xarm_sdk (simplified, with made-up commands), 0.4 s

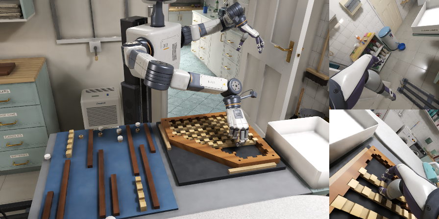R 633 -230 49, -1 -5 -100, 75 -67 3, 13, tips 15 33 124, 23 61 125, 6 61 125, -10 43 56, -22 42 51. L 451 300 279, 0 0 -100, -96 -30 0, 96, tips 15 12 123, 21 -106 124, 4 -106 125, -13 -107 122, -28 -104 102. Base. Camera 921 -1163 700, -51 72 -48, 81 58 1
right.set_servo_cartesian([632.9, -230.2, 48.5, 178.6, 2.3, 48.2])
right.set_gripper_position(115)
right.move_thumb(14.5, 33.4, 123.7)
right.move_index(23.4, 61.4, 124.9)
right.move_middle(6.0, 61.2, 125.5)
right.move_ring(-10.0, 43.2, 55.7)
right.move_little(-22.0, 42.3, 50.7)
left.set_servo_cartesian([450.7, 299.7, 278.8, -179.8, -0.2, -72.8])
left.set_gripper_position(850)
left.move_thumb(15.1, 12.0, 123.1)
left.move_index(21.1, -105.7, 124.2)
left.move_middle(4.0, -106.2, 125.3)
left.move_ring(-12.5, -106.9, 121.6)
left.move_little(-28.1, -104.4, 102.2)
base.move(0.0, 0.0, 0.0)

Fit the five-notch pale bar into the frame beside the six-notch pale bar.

right.set_servo_cartesian([632.0, -230.7, 42.5, 178.5, 2.3, 48.2])
right.set_gripper_position(0)
right.move_thumb(15.3, 49.3, 118.5)
right.move_index(22.2, 53.6, 121.9)
right.move_middle(5.5, 52.1, 121.0)
right.move_ring(-10.3, 42.6, 55.7)
right.move_little(-21.5, 41.9, 51.1)
left.set_servo_cartesian([450.5, 299.7, 278.9, -179.7, -0.2, -72.8])
base.move(-0.2, -0.2, 0.0)
